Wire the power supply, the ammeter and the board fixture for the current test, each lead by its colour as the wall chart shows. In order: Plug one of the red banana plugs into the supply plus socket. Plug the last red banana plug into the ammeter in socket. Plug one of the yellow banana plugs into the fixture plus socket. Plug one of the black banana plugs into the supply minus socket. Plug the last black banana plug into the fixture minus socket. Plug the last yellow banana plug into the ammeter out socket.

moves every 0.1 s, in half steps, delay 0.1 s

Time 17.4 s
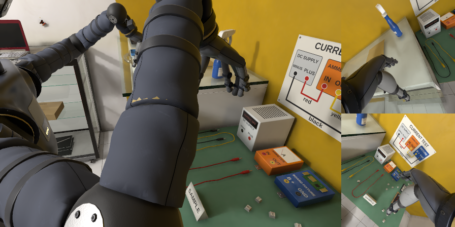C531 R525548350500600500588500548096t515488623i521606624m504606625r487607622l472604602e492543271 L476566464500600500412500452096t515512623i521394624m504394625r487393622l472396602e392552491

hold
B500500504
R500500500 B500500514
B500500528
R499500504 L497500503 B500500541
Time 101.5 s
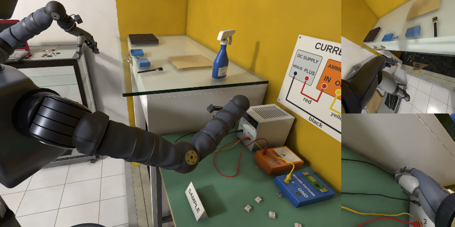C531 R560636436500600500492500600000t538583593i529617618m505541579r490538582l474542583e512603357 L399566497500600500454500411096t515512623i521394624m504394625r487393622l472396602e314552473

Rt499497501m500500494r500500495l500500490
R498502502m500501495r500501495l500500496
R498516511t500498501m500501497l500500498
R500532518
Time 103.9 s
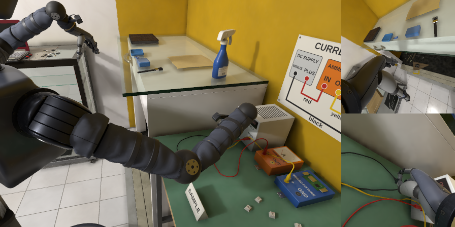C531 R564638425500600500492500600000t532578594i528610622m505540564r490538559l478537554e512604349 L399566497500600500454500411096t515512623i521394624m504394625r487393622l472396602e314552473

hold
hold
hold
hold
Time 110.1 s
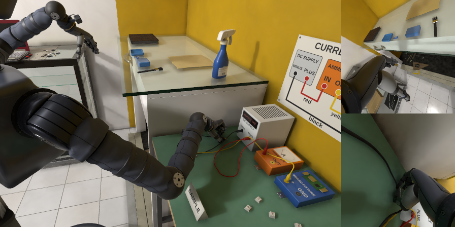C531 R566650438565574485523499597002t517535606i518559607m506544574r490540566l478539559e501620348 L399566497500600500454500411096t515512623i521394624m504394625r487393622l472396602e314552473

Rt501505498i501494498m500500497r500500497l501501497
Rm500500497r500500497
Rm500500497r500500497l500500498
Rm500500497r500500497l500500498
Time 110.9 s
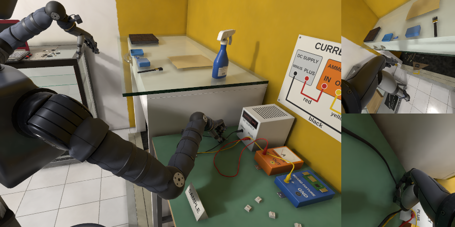C531 R566649438565574485523500597001t517535606i518558607m507544566r490540558l479540553e502619348 L399566497500600500454500411096t515512623i521394624m504394625r487393622l472396602e314552473

R479434490503502514500t501507496i501493496m500501498
R470426486505504522500t501508496i499492496r499501499l500501499
R466420483506504527500r499502499
R461416482507504531500t502510495i502491495
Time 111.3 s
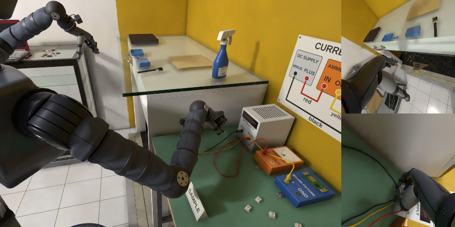C531 R561635436558580486525500597001t517535606i519557608m507545563r490541556l478541551e505616346 L399566497500600500454500411096t515512623i521394624m504394625r487393622l472396602e314552473

R461414480507506533500t502512494i502489494
R459416482509508533500t502513492i502488492
R459416482509508533500t502515491i502486491
R461416480510508535500t503516490i502485490
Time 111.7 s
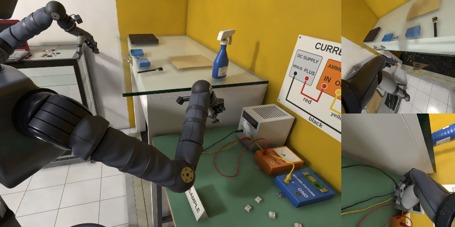C531 R551617432537592489529500596001t517535606i520557608m507545563r490543556l478542551e509610348 L399566497500600500454500411096t515512623i521394624m504394625r487393622l472396602e314552473

R461416480510510535500t503515492
R461418482512512534500e515470521
R461418482512514534500t503517490e523456503
R461416480513514532500e531444483
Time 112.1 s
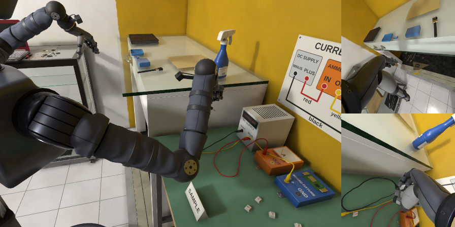C531 R543601428515599495534500594001t517534607i518557608m507545563r490543556l478542551e512605352 L399566497500600500454500411096t515512623i521394624m504394625r487393622l472396602e314552473

R462418477513514530500e531438471
R474422465513516530500e527438453
R492430453515518532500e522440430
R522464440517520531500e509454400
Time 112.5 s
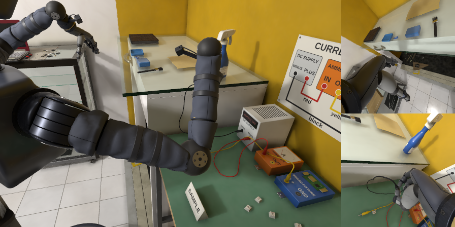C531 R533581423489599506546500589001t518534607i518557608m507545563r490543556l478542551e518592345 L399566497500600500454500411096t515512623i521394624m504394625r487393622l472396602e314552473

R549498432516522527500e492486397
R564524435518524525500t502515491i503487491e482520424
R570540444517524523500t502513493i503489493e476546454
R571546448517526521500t502514492i503487492
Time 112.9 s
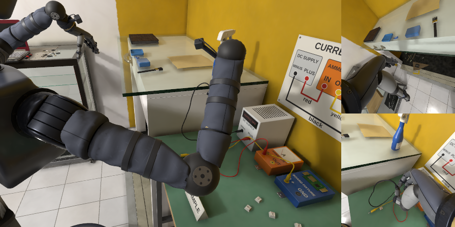C531 R541578409471593522560500580001t518534607i518557608m507545563r490543556l478542551e517588326 L399566497500600500453500411096t515512623i521394624m504394625r487393622l472396602e314552473

R569546448516526519500t502515491i501486491
R568546446516528517500t503515491i499485490
R568546444515528513500
R566548447513530512500t502517490
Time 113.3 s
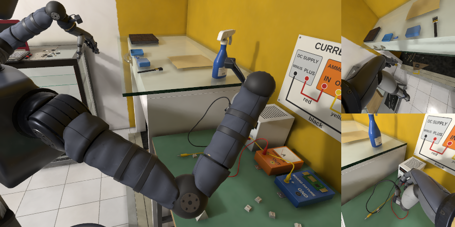C531 R556588398464584541575500566001t518535607i518557608m507545563r490543556l478542551e511601322 L399566497500600500454500411096t515512623i521394624m504394625r487393622l472396602e314552473

R567546449512530510500i503485490
R567546449514530507500
R565544449514532507500
R565546449511532506500
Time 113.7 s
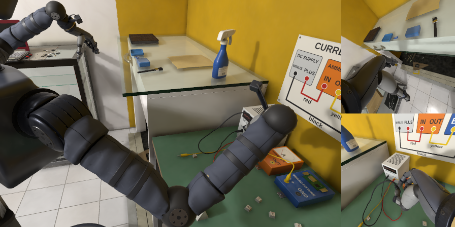C531 R571598386469575558588500547001t518535607i519557608m507545563r490543556l478542551e506609320 L399566497500600500454500411096t515512623i521394624m504394625r487393622l472396602e314552473

R565544449509532504500
R565544451509532502500
R565544451508530500500
R563544452506530501500
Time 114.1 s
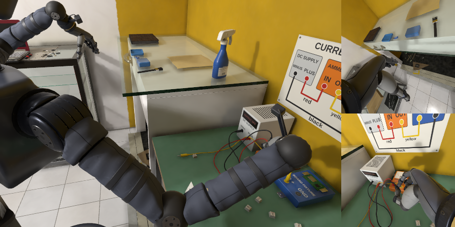C531 R586607375482568571597501524001t517535607i520557608m507545563r490543556l478542551e503613321 L399566497500600500454500411096t515512623i521394624m504394625r487393622l472396602e314552473

R563542452506530501500
R563544452506530499500
R562546454504528499500
R550550465502524500500
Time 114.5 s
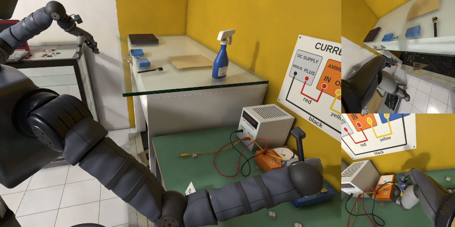C531 R599615365495564576600501505001t517535607i520557608m507545563r490543556l478542551e503614322 L399566497500600500454500411096t515512623i521394624m504394625r487393622l472396602e314552473

R536550476502520498500
R522550487500514498500
R509540496
R502532500500502500500t503515491i502486491
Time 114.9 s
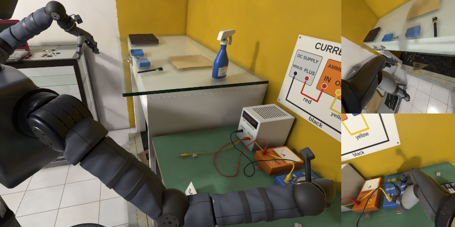C531 R610627358509563577599501489001t517535607i520557608m507545563r490543556l478542551e503614324 L399566497500600500454500411096t515512623i521394624m504394625r487393622l472396602e314552473

R500526500t502510494i501491494r500501499
R500516500t502507496i501493496
hold
hold
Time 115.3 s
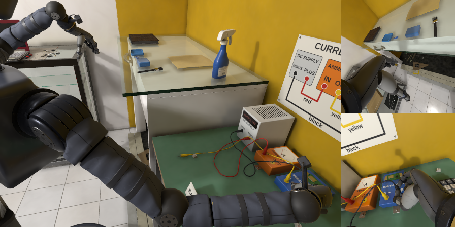C531 R610634357510563577599501487001t518534607i519557608m507545563r490543555l478542551e502615325 L399566497500600500454500411096t515512623i521394624m504394625r487393622l472396602e314552473

hold
R500502500507502494500
R500506500512500491500
R500508500509500496500
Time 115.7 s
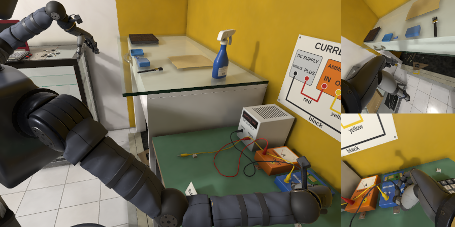C531 R611634357511561579599499486001t518534607i519557608m507545563r490543555l478542551e502616325 L399566497500600500454500411096t515512623i521394624m504394625r487393622l472396602e314552473

R500506500504500499500
R500506498
R500508498
R498506500
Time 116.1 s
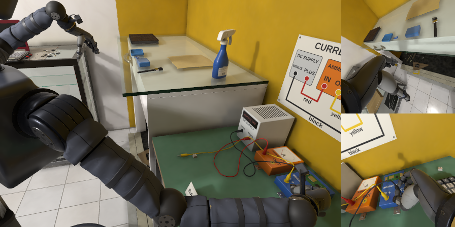C531 R611635357512557581599497487001t518534607i519557608m507545563r490543555l478542551e501617326 L399566497500600500454500411096t515512623i521394624m504394625r487393622l472396602e314552473

hold
R500500500
hold
hold
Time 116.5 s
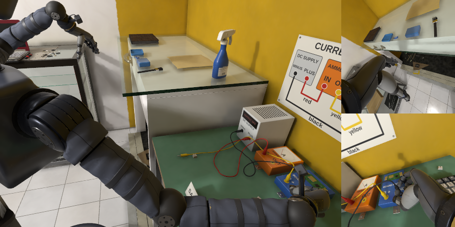C531 R611636357513557581599497487001t518534607i519557608m507545563r490543555l478542551e501617326 L399566497500600500454500411096t515512623i521394624m504394625r487393622l472396602e314552473

hold
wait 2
R500504500496500501500
R500508500490500500500t500508496i501492496
R498508500482500502500
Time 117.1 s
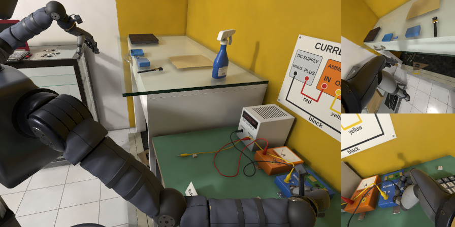C531 R611636357512558580599497487001t519535606i519557608m507545563r490543555l478542551e501617326 L399566497500600500454500411096t515512623i521394624m504394625r487393622l472396602e314552473

R498510500476500503500t500509496
R500512500478502503500t500511494i501490494
R500512500482502504500t500513493i502488493
Rt500515492i503487492
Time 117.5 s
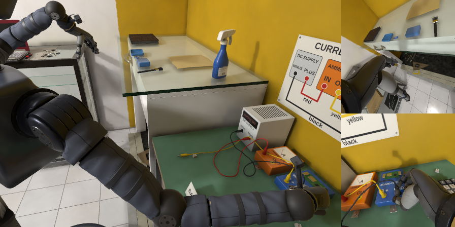C531 R611637357513569571599496486001t519534606i518557608m507545563r490543555l478542551e501616325 L399566497500600500454500411096t515512623i521394624m504394625r487393622l472396602e314552473

R500506500496500501500t500516491i503485491
Rt501518490i504484489
hold
hold
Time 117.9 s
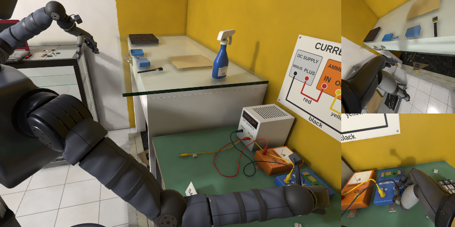C531 R610638357512573568599497486001t519534607i519557608m507545563r490543555l478542551e502616324 L399566497500600500454500411096t515512623i521394624m504394625r487393622l472396602e314552473

R498512500t501519489i504483488
R498520498
R498526498
R498528498
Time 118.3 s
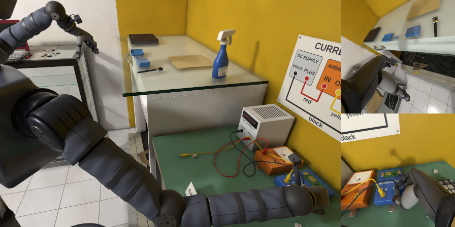C531 R610639357513573568599496486001t519534607i518557608m507545563r490543555l478542551e501616324 L399566497500600500454500411096t515512623i521394624m504394625r487393622l472396602e314552473

R498526500
hold
hold
R498526502
R500528502
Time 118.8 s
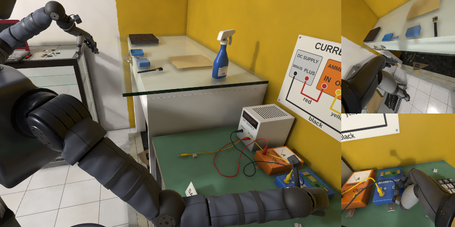C531 R610639356513572568599496486001t519534606i519557607m507545563r490543555l478542551e501617324 L398566497500600500454500411096t515512623i521394624m504394625r487393622l472396602e314552473

R500530502
hold
R499524504
hold
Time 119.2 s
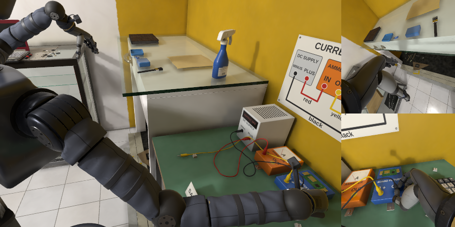C531 R610641356513573568599496486001t519535606i519556607m507545563r490543555l478542551e501617324 L398566497500600500453500411096t515512623i521394624m504394625r487393622l472396602e314552473

hold
hold
hold
R499522504
R499526504
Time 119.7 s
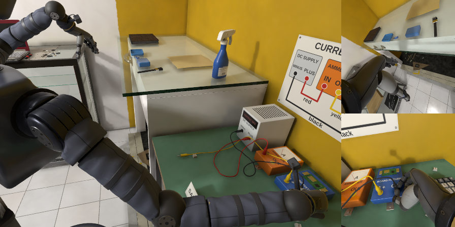C531 R610641356513573568599496486001t519535606i519556607m507545563r490543555l478542551e501617324 L399566497500600500453500411096t515512623i521394624m504394625r487393622l472396602e315552473

R499528504t499519489i503484490
R499530504498498502500
hold
hold
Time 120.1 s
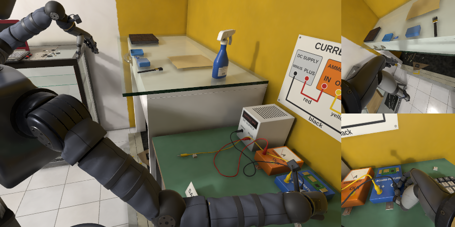C531 R610643355513572568599496486001t518535606i519556607m507545563r490543555l478542551e501617324 L398565497500600500454500411096t515512623i521394624m504394625r487393622l472396602e314552473

hold
R499514506t500514492i502487493
R499506506t500505498i501495498
R499504504t500499500i500501500
Rt500497500i500502500
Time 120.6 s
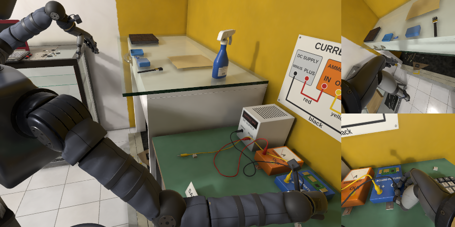C531 R610643356512573568599496486001t518535606i519556607m507545563r490543555l478542551e501617324 L399566497500600500454500411096t515512623i521394624m504394625r487393622l472396602e314552473

Rt500496501i499504500
R499502504t500494502i500505500
Rt499493501i499506501m500499505r500498504l501498503
Rm500499506r500499503l501497504
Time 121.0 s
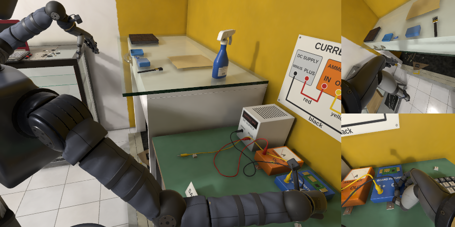C531 R610643356511573567599497487005t518532606i519560607m507545563r490543555l478542551e501617324 L399566497500600500454500411096t515512623i521394624m504394625r487393622l472396602e314552473

Rt499495500m500500506r500498506l500499504
R500496502497500503500m500500506l500499503
R501490504495500505500t498497501m500499505r500500502
R501486506493500504500t499500501r500500502l500500502
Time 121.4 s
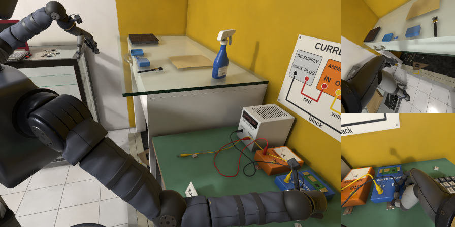C531 R610643356511574567599498487012t518527606i518564608m507544570r490541561l478540556e501616324 L399566497500600500454500411096t515512623i521394624m504394625r487393622l472396602e314552473

R501484504493500504500t500503500m500500502r500500502l501500502
Rr500500502
Rr500500502l501500502
R500500500r500500502
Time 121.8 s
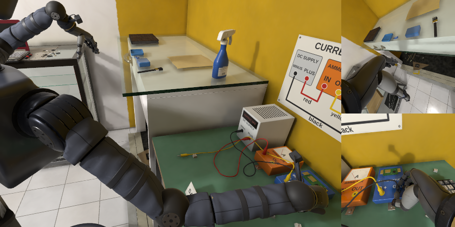C531 R610640357509577563599500487011t517528607i518564608m507544574r490541564l479539558e503615324 L399566497500600500454500411096t515512623i521394624m504394625r487393622l472396602e314552473

Rl500500501
Rr500499501
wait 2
R500498502
R500496502
hold
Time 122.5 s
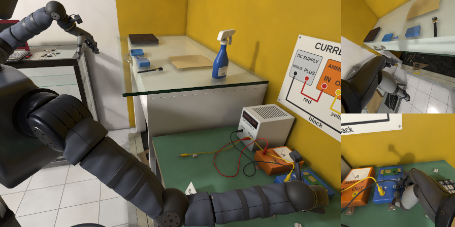C531 R610640357509577563599500487010t517529606i518564608m507544574r490540566l479539559e503615324 L399566497500600500454500411096t515512623i521394624m504394625r487393622l472396602e314552473

hold
R500500500
hold
Rt500504500i500496500
Rt500505500i500495500
Ri500495500
Rt500503500i501495500
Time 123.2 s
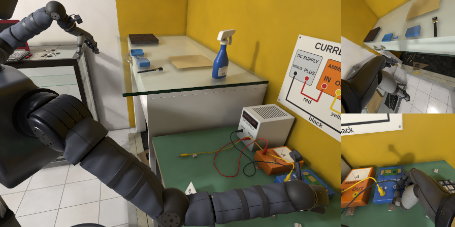C531 R610640357509577563599500487005t517532607i518561608m507544574r490540566l479539559e503614324 L399566497500600500454500411096t515512623i521394624m504394625r487393622l472396602e314552473

Rt500497500i501495500
Rt500498500i500499500
Rt501505497i501495497m500500499r500500499l500500499
Rt501513493i502489492m500500497r500500497l501500497
